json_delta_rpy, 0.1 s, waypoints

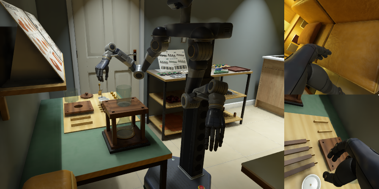R 461 -326 199, 0 1 -100, 79 61 0, 34, tips 15 22 124, 24 72 125, 6 71 125, -10 40 66, -21 39 60. L 223 481 86, 0 0 -100, -70 -72 0, 96, tips 15 12 123, 21 -106 124, 4 -106 125, -13 -107 122, -28 -104 102. Base. Camera 810 1046 547, -41 -86 -32, -90 43 0

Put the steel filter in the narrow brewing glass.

{"right": {"position": {"x": -4.2, "y": -70.5, "z": -21.9}, "rotation": {"roll": -0.4, "pitch": 0.1, "yaw": -3.2}, "thumb": {"thumb_x": 0.3, "thumb_y": -0.2, "thumb_z": -0.1}, "index": {"index_x": -0.3, "index_y": -0.3, "index_z": 0.8}, "middle": {"middle_x": 0.0, "middle_y": 0.2, "middle_z": 0.1}, "ring": {"ring_x": 0.0, "ring_y": 0.0, "ring_z": 0.1}, "little": {"little_x": 0.2, "little_y": 0.0, "little_z": 0.1}}, "left": {"position": {"x": 0.1, "y": 0.7, "z": -0.1}, "rotation": {"roll": 0.1, "pitch": 0.3, "yaw": 0.0}}, "base": {"forward": -0.3, "left": 0.2, "turn_left": 0.0}}
